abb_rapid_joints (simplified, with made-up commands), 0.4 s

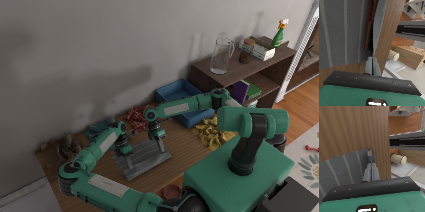R joints 79 23 -94 85 111 -94 -25, 508 -65 57, -56 3 -83, -83 4 56, 2. L joints 83 28 -101 86 112 -95 -36, 520 131 57, -56 3 -83, -83 4 56, 2. Torso joints 653. Base. Camera -157 535 1158, 57 -49 -66, -62 -78 4
T_ROB_R: MoveAbsJ [78.5,23.2,-94.3,85.3,110.7,-94.4,-25.3], v10, fine, tool0;
T_ROB_R: g_MoveTo 1.7;
T_ROB_L: MoveAbsJ [83.3,28.1,-101.0,85.7,112.4,-95.3,-36.4], v10, fine, tool0;
T_ROB_L: g_MoveTo 1.7;
Set_torso [653.5];
Set_base [0.0,0.0,0.0];

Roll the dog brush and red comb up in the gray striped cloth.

T_ROB_R: MoveAbsJ [76.8,20.4,-94.1,77.5,113.7,-98.2,-29.4], v80, fine, tool0;
T_ROB_R: g_MoveTo 0.3;
T_ROB_L: MoveAbsJ [81.3,24.6,-101.1,77.8,115.0,-99.5,-40.0], v80, fine, tool0;
T_ROB_L: g_MoveTo 0.1;
